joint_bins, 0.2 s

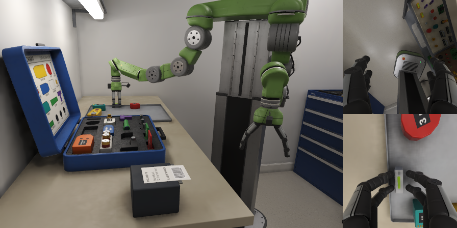R joints 86 29 31 43 133 129 0, 120 -751 879, 0 -1 -100, 68 74 -1, 27, tips 19 -21 147, 18 21 147, -18 21 146, -18 -21 147. L joints 6 -44 75 86 71 -161 166, 369 229 905, 0 0 -100, 19 -98 0, 126, tips 18 74 147, 18 -74 147, -18 -74 147, -18 74 147. Torso joints 708. Base. Camera 1199 364 1225, -82 -52 -26, -54 84 3

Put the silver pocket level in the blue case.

128 128 128 128 128 128 128 38 128 132 128 128 124 128 128 125 128 128 131 128 128 128 128 128 128 128 128 255 128 128 128 128 128 128 128 128 128 128 128 128 128 128 128 128
